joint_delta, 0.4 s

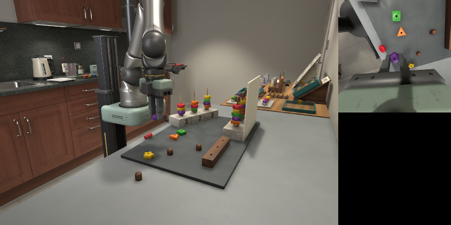R joints 14 25 -35 109 18 52 -131, 389 -319 106, 0 0 -100, 95 -30 0, 24. Torso joints 502. Base. Camera 761 -892 314, -47 84 -28, 87 49 -2

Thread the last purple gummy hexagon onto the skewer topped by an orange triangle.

R342395465563427524784498 B500500500
